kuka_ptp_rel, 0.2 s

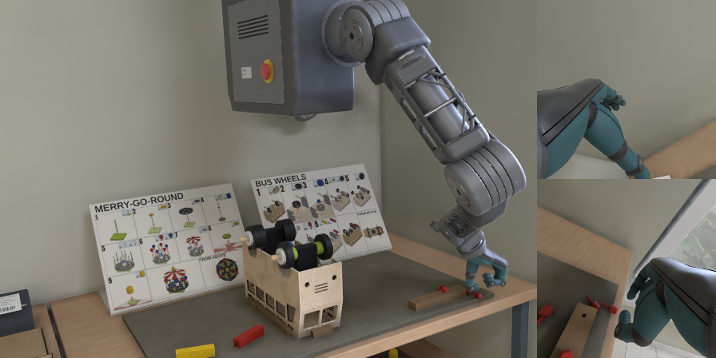R joints 11 41 -64 96 -10 -49 87, 406 -173 38, 1 12 -99, 99 -14 0, 10, tips 18 29 107, 18 65 107, 6 44 75, -10 40 66. L joints 49 34 -27 125 40 -115 44, 495 190 552, 0 0 -100, -100 0 0, 96, tips 15 12 123, 21 -106 124, 4 -106 125, -13 -107 122. Torso joints 581. Base. Camera -603 -1075 589, 43 88 -19, 89 -45 -6

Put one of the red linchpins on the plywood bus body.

R: PTP_REL {A1 0.01, A2 -1.77, A3 -0.13, A4 -2.26, A5 -0.93, A6 0.66, A7 0.24}
